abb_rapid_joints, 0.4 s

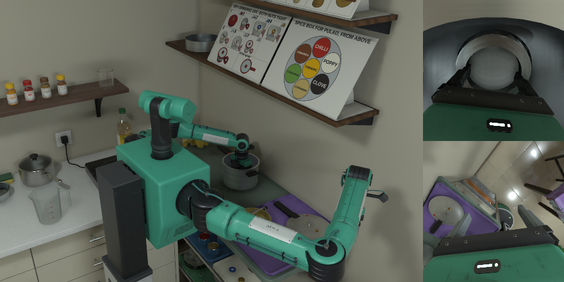R joints 96 76 -85 104 -86 100 -112, 518 -481 1154, -1 0 -100, -64 -77 1, 110. L joints 76 42 -91 81 81 -79 43, 665 282 925, 0 1 -100, 4 -100 -1, 102. Torso joints 725. Base. Camera -579 -1161 2109, 53 72 -46, 81 -59 0
T_ROB_R: MoveAbsJ [95.7,76.2,-84.8,103.9,-86.1,100.4,-112.0], vmax, fine, tool0;
T_ROB_R: g_MoveTo 110.0;
T_ROB_L: MoveAbsJ [76.3,41.7,-90.8,81.2,80.9,-79.0,43.1], vmax, fine, tool0;
T_ROB_L: g_MoveTo 102.1;
Set_torso [725.2];
Set_base [0.0,0.0,0.0];

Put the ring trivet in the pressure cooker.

T_ROB_R: MoveAbsJ [95.7,76.1,-84.8,103.8,-86.1,100.5,-112.0], vmax, fine, tool0;
T_ROB_L: MoveAbsJ [76.0,41.6,-90.8,81.1,80.7,-78.6,43.1], vmax, fine, tool0;
T_ROB_L: g_MoveTo 110.0;
